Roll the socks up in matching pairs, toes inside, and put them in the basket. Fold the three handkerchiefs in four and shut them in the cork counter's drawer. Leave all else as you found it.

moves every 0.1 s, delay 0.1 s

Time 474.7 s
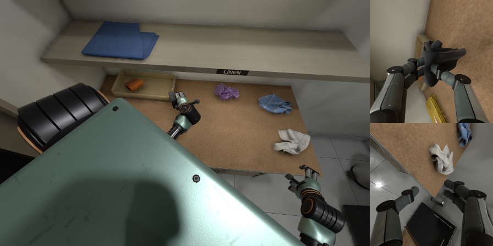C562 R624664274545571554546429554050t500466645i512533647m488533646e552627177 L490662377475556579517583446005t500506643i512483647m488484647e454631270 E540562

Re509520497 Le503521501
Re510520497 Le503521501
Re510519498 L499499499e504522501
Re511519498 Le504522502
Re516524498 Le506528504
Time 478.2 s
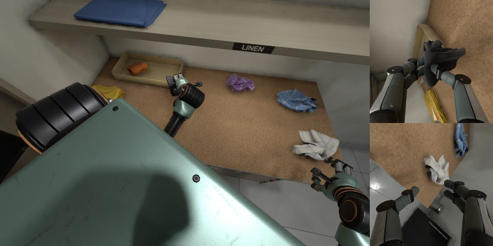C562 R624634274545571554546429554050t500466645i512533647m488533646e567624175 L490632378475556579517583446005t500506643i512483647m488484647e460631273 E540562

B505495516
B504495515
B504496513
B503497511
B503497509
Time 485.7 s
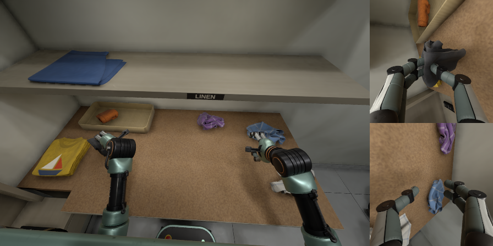C548 R573638341501571571502429571050t500466645i512533647m488533646e591627229 L404636338431556546546583469005t500506643i512484647m488484647e445634238 E501548

hold
hold
hold
hold
L499498510
L499497521
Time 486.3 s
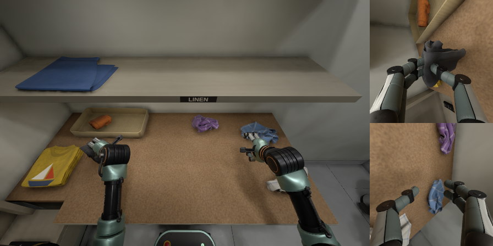C548 R571638342500571571500429571050t500466645i512533647m488533646e591627231 L402636338431556545547583469005t500506643i512484647m488484647e445635239 E500548

L499497527501500501500
L499498527
L499497526
L499496525
L499497525501501501500
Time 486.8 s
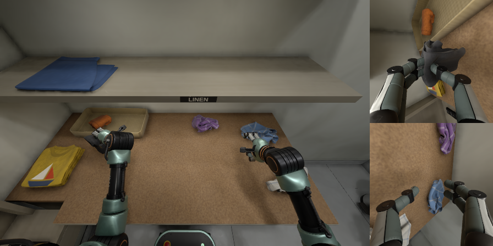C548 R571638342500571571500429571050t500466645i512533647m488533646e591627230 L402635351430555545546583470005t500506643i512484647m488484647e444634250 E500548

L499497526
L499497526
L499497526501500500500
L499498526501500501500
L499497525
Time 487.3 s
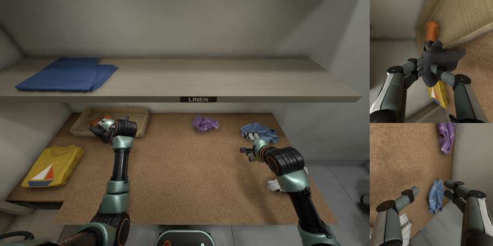C548 R571638342500571571500429571050t500466645i512533647m488533646e591627230 L401634367429553546545585470005t500506643i512483647m488484647e442630265 E500548

L498498523
L497499521
L496500520
L496499519501500500500
L497499520
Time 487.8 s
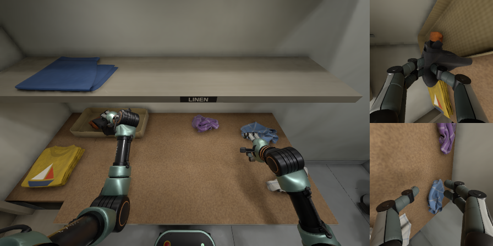C548 R571638342500571571500429571050t500466645i512533647m488533646e591627230 L400634377429553546544585471005t500506643i512483647m488484647e441627273 E500548

L497499520
L497499520
L496499520
L496500519501501501500
L496500520
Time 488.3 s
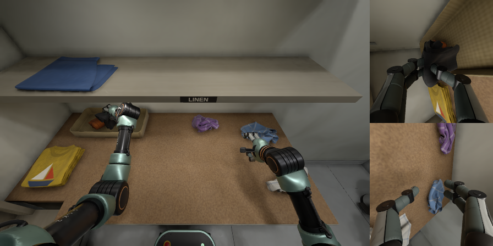C548 R571638342500571571500429571050t500466645i512533647m488533646e591627230 L398634389429552547544585471005t500506643i512483647m488484647e439620284 E500548

L497500520
L497498520
L497499520
L497500519
L496503513
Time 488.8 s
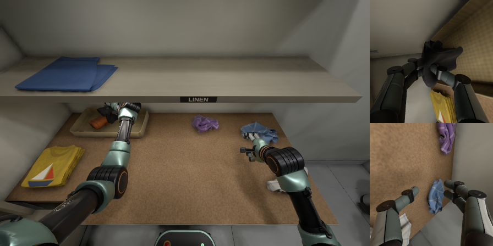C548 R571638342500571571500429571050t500466645i512533647m488533646e591627230 L397634400429552547543586471005t500506643i512483647m488484647e438614292 E500548

L496507508
L497510505501500501500
L497510505
L497510505
L496509505
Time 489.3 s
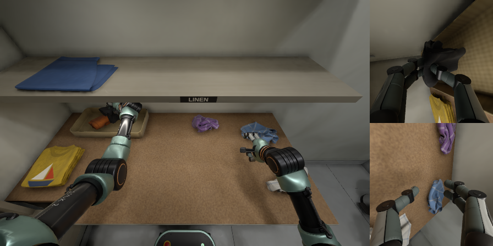C548 R571638342500571571500429571050t500466645i512533647m488533646e591627230 L395640405428551548542586472005t500506643i512483647m488484647e437609297 E500548

L496510505
L497510505
L497509505
L497509504
L497509505501500501500
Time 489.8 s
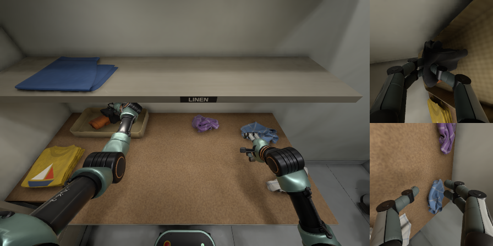C548 R571638342500571571500429571050t500466645i512533647m488533646e591627230 L393645408428551548542586472005t500506643i512483647m488484647e437605301 E500548

L497510504
L500507501500500500500
L502504498
L504504496500500499500
L504504495
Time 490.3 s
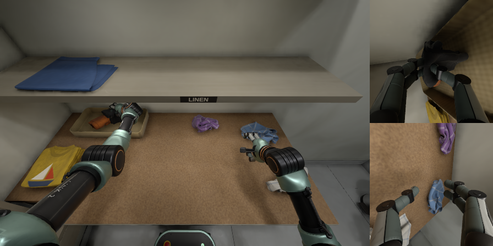C548 R571638342500571571500429571050t500466645i512533647m488533646e591627230 L393649409428550548542586472005t500506643i512483647m488484647e437601303 E500548

L504503496
L504503496
L504503496
L503503496500500499500
L503503496
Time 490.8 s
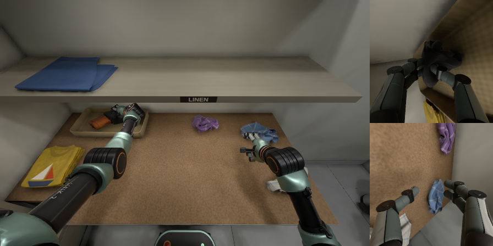C548 R571638342500571571500429571050t500466645i512533647m488533646e591627230 L395652408428551548542586472005t500506643i512483647m488484647e438603302 E500548

L503504496
L504503495499500500500
L505502495499500499500
L506502495
L506502495500500499500
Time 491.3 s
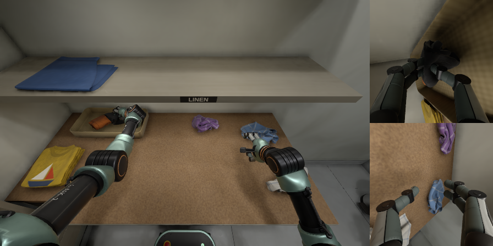C548 R571638342500571571500429571050t500466645i512533647m488533646e591627230 L398654406429552547544585471005t500506643i512483647m488484647e439605301 E500548

L506502495499500499500
L505503495
L505502495500500499500
L505502495500500499500
L505502495
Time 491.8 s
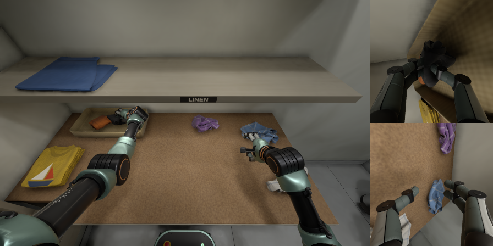C548 R571638342500571571500429571050t500466645i512533647m488533646e591627230 L401656404430554547545584470005t500506643i512483647m488484647e440607299 E500548

L505503494499499499500
L506502495
L505501496500500499500
L503501496
hold
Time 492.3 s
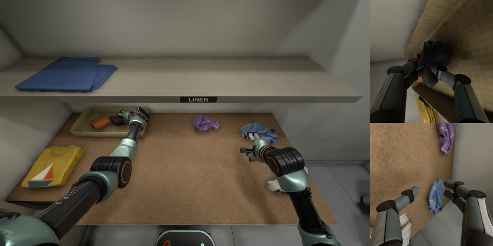C548 R571638342500571571500429571050t500466645i512533647m488533646e591627230 L403658402431555546546583469005t500506643i512483647m488484647e441608298 E500548

hold
L500499499
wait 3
L501499498499500499500
L503500497499500498500
L504501496499500498500
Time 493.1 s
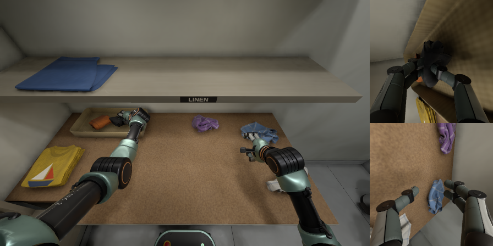C548 R571638342500571571500429571050t500466645i512533647m488533646e591627230 L404658402431557545547582469005t500506643i512484647m488484647e442609297 E500548

L504502495
L504502496499500498500
L504501496
L504500496499500498500
L504501496
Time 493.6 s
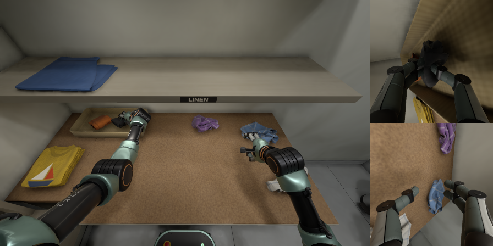C548 R571638342500571571500429571050t500466645i512533647m488533646e591627230 L407660400433559545549581467005t500506643i512484647m488484647e442610296 E500548

L504501496499500498500
L504502496
L504501496499500498500
L504501496
L504500496499500498500
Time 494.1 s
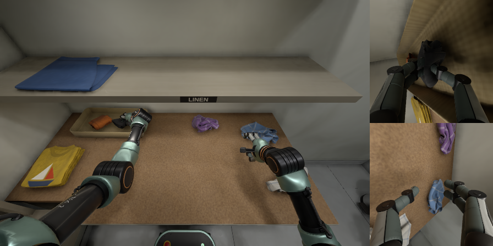C548 R571638342500571571500429571050t500466645i512533647m488533646e591627230 L409661399435562543552578465005t500506643i512484647m488484647e443611295 E500548

L504501496
L504500496499499498500
L504501496
L504500497499500498500
L503501497
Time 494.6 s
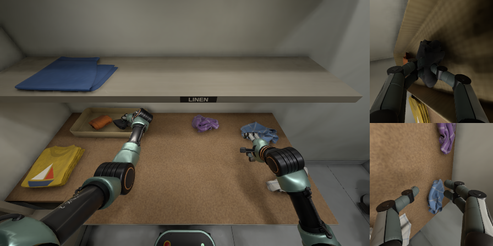C548 R571638342500571571500429571050t500466645i512533647m488533646e591627230 L411662397436565542554576465005t500506643i512484647m488484647e444612294 E500548

L502500497
hold
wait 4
L499498498
L498498498
hold
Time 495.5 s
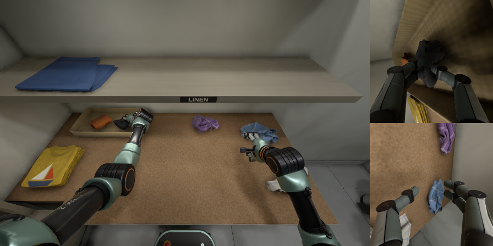C548 R571638342500571571500429571050t500466645i512533647m488533646e591627230 L412662397437565542555576464005t500506643i512484647m488484647e444613293 E500548

hold
L500499499
hold
Lt500486492i500515493m500516493
Lt500502498i500504497m500504497
L501498498t500517502i500493500m500493500
Lt500520502i500490500m500489500
L501498498t500519502i500488501m500488501
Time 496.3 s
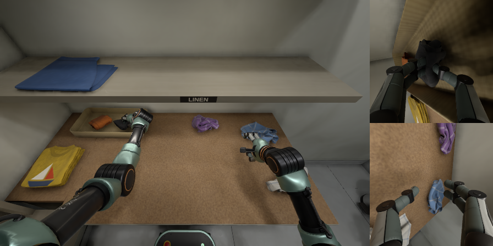C548 R571638342500571571500429571050t500466645i512533647m488533646e591627230 L412662397437565542555576464017t500516644i512481646m488482646e444613293 E500548

Lt500510501i500494501m500494501
Lt500502500m500498500
L500498498
Lt500498500i500501500
L501498498
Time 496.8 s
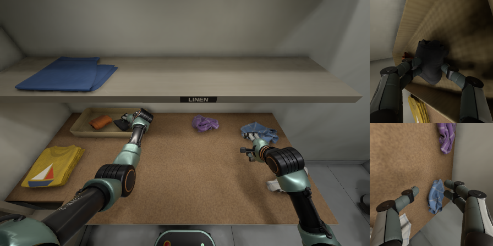C548 R571638342500571571500429571050t500466645i512533647m488533646e591627230 L412661396437565542555576464038t500528645i512473647m488474647e445613293 E500548

L502497498500500499500
L503495497499500499500
L503494497499500499500
L503493497499500499500
L503494496499500498500
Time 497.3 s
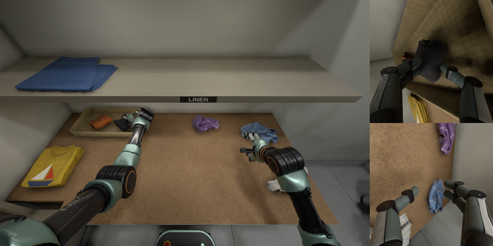C548 R571638342500571571500429571050t500466645i512533647m488533646e591627230 L413660395438567541556575463036t500527645i512474647m488474646e445614292 E500548

L503494496
L503494496499500498500
L504493497
L503492497
L502490497
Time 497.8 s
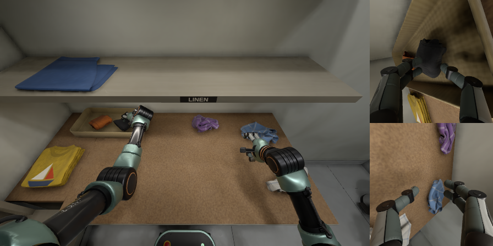C548 R571638342500571571500429571050t500466645i512533647m488533646e591627230 L415657394440569540558572462036t500527645i512474647m488474646e446614291 E500548

L501488498
L501487498
L501487498
L501486498
L501487498
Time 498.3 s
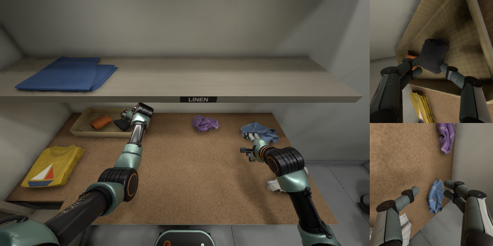C548 R571638342500571571500429571050t500466645i512533647m488533646e591627230 L416652393440569540558572462036t500527645i512474647m488474646e447615290 E500548

L501487498
L500491499
L500495499
hold
hold
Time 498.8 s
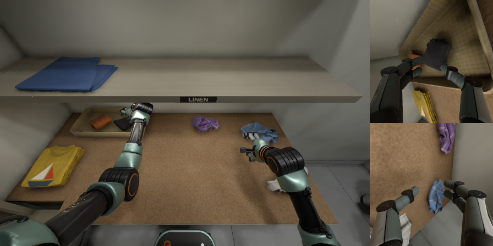C548 R571638342500571571500429571050t500466645i512533647m488533646e591627230 L417647393440569540558572462036t500527645i512474647m488474646e447615291 E500548

R496500507500499500500 L499495493500503500500
R492501514500498500500 L498491488501506501500
R489501518500498500500 L497490485501507501500
R488501518500498500500 L497490485501507502500
R489502518500498500500 L498489485501507502500
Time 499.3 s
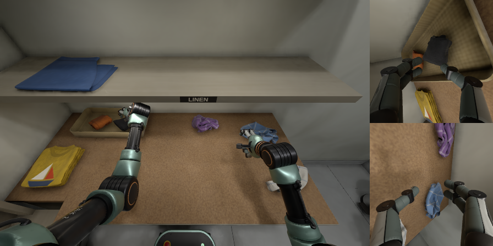C548 R568638348498571570499430571050t500466645i512533647m488533646e583630235 L417644389443568545554573458036t500527645i512474647m488474646e447619285 E500548

R490502517500497500500 L499490485502507502500
R490501517 L499490485502507501500
R490501517501498500500 L499490485501507501500
R490501518501498499500 L498489485501507501500
R490502518500498499500 L499490484501507502500
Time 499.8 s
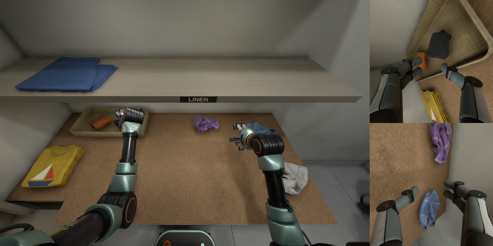C548 R562640359495571571495429570050t500466645i512533647m488533646e569633246 L416638381448565555545576453036t500527645i512474647m488474646e446626273 E500548

R489502516500498500500 L502494481500509501500
R489503515501498500500 L505498477498510499500
R489503514502498500500 L507499474498510499500
R488503514 L507499474498511499500
R488503514501498501500 L508500474497511499500
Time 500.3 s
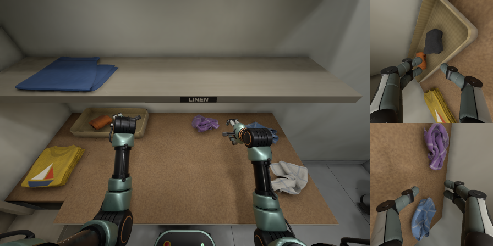C548 R557642367493570571493429570050t500466645i512533647m488533646e563633252 L419637371457566561537575445036t500527645i512474647m488474646e444630264 E500548

R488503514501498500500 L507500475497511499500
R488504514501498500500 L507500475497511499500
R488503514502498500500 L507500474498511498500
R488503514 L508500474498510498500
R489503514501499500500 L507500474497510499500
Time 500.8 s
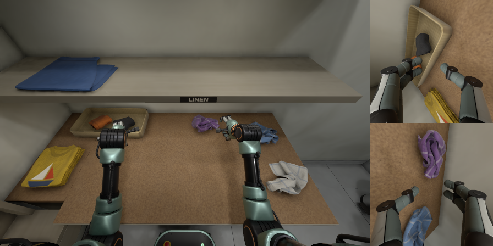C548 R550644375490568572491427568050t500466645i512533647m488533646e555632258 L423637357473570566526571435036t500527645i512474647m488474646e439634248 E500548

R489504514501498500500 L508500474497511499500
R489503514 L507500475497511499500
R488503514501498501500 L507500475498511498500
R489502514 L507500477498510498500
R493502508501499500500 L505500485498507499500
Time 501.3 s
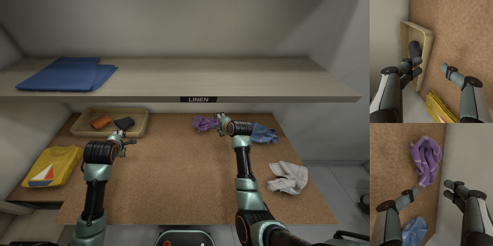C548 R544647384488567573489426566050t500466645i512533647m488533646e551630265 L427638344487574566514568428036t500527645i512474647m488474646e428634236 E500548

L502500494
hold
hold
hold
hold
R503504499497502500500t500508500i500491500m500492500
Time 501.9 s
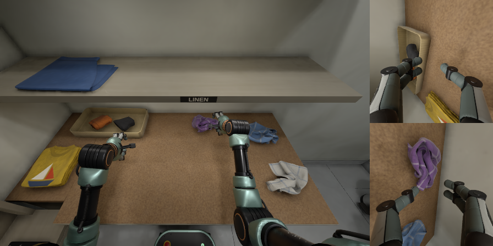C548 R543647384488567573489426566050t500466645i512533647m488533646e550630265 L428638342489574566512567426036t500527645i512474647m488474646e426634235 E500548

R506509498494505500500t500503500i500498500m500498500
R508511499493506499500t500511498i500491498m500492499
R508511499493506499500t500505500i500494500m500495500
R507510499493506499500i500495500
R507511498493506499500t500502501i500497501m500496501
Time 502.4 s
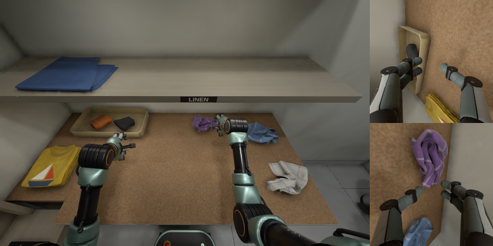C548 R546651384494573568493432573034t500475645i512525646m488526646e550629267 L428638343489574566512567426036t500527645i512474647m488474646e426634235 E500548

R507511498493506500500t500507498i500495499m500495499
R507510498493506500500t500515495i500489497m500489497
R505506498t500499500i500499500m500499500
R502502499i500503501
Rt500492503
